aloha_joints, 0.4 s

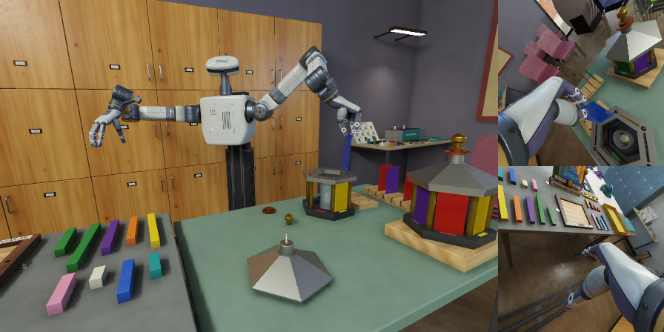R joints 94 57 -80 104 68 -77 47, 601 -271 282, 0 0 -100, 100 0 0, 96, tips 15 -12 123, 21 106 124, 4 106 125, -13 107 122, -28 104 102. L joints -5 132 -19 98 92 -76 113, 383 644 293, -1 3 -100, 28 -96 -3, 0, tips 15 -38 124, 23 -53 125, 7 -52 125, -10 -42 56, -22 -41 51. Torso joints 650. Base. Camera 1306 611 368, -91 -35 -21, -35 93 -4
[-0.092, 2.295, -0.336, 1.714, 1.613, -1.333, 1.969, 0.00, 0.015, -0.038, 0.124, 0.023, -0.053, 0.125, 0.007, -0.052, 0.125, -0.010, -0.042, 0.056, -0.022, -0.041, 0.051, 1.644, 1.001, -1.404, 1.809, 1.195, -1.337, 0.827, 1.00, 0.015, -0.012, 0.123, 0.021, 0.106, 0.124, 0.004, 0.106, 0.125, -0.013, 0.107, 0.122, -0.028, 0.104, 0.102, 0.650, 0.000, 0.000, 0.000]

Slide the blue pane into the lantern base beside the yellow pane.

[-0.193, 2.306, -0.270, 1.649, 1.628, -1.368, 1.891, 0.00, 0.017, -0.051, 0.119, 0.022, -0.046, 0.123, 0.006, -0.046, 0.122, -0.010, -0.042, 0.056, -0.021, -0.041, 0.052, 1.643, 0.999, -1.405, 1.804, 1.195, -1.335, 0.825, 1.00, 0.015, -0.012, 0.123, 0.021, 0.106, 0.124, 0.004, 0.106, 0.125, -0.013, 0.107, 0.122, -0.028, 0.104, 0.102, 0.650, 0.000, 0.000, 0.000]
